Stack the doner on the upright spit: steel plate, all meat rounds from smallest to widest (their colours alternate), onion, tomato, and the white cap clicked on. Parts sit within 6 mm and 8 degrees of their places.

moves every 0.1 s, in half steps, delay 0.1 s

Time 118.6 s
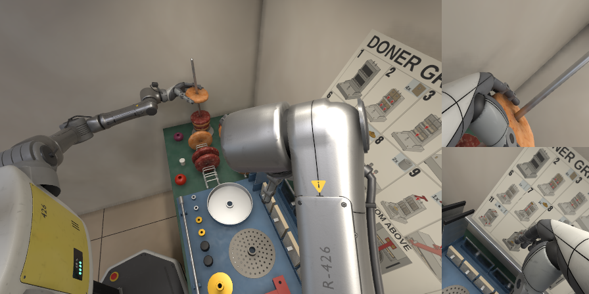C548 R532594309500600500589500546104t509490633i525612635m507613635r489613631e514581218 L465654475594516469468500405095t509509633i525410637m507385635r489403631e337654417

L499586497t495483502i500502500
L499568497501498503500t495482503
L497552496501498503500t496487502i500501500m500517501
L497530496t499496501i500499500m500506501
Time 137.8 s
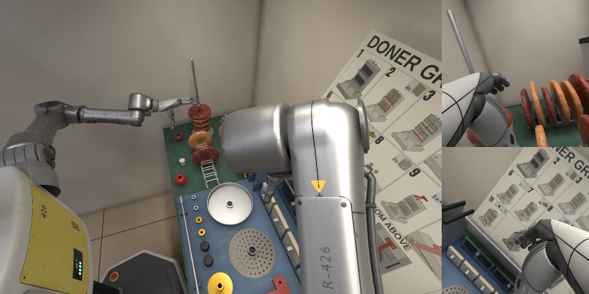C548 R532595309500600500589500546104t509490633i525612635m507613635r489613631e514581219 L454668446553584490423542453104t506534619i525364619m506364619r489364615e322633420

L529528468531512519500
L524530470528512515500
L518530476523510513500
L511520483516506509500
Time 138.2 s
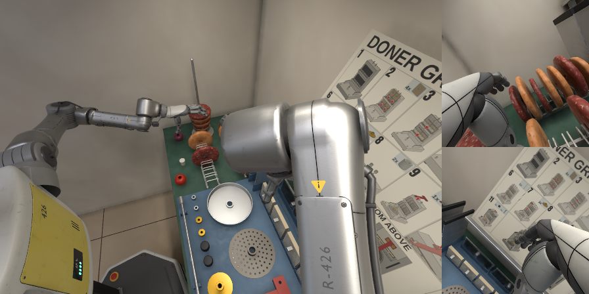C548 R532595309500600500589500546104t509490633i525612635m507613635r489613631e514581219 L460675441540591505414540470104t506534619i525364619m506364619r489364615e330636423

L503508490
L498500495
hold
hold
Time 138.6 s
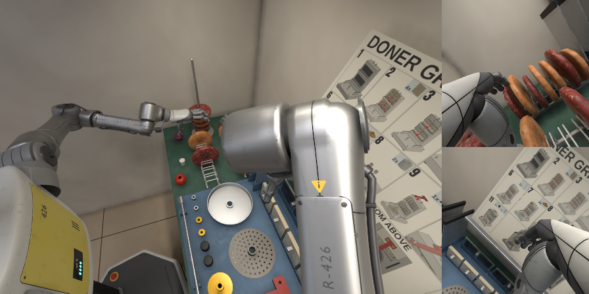C548 R532594309500600500589500546104t509490633i525612635m507613635r489613631e514581219 L462678439537592511411538475104t506534619i525364619m506364619r489364615e332639423

hold
hold
L498500499
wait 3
L503522499
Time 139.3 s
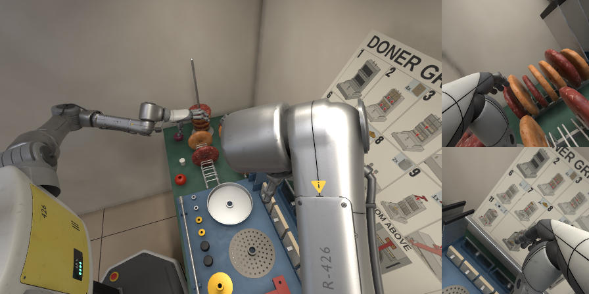C548 R532595309500600500589500546104t509490633i525612635m507613635r489613631e514581219 L462678439537592511411539475104t506534619i525364619m506364619r489364615e332639423

L507548499
L512566500
L513572501
L512566500
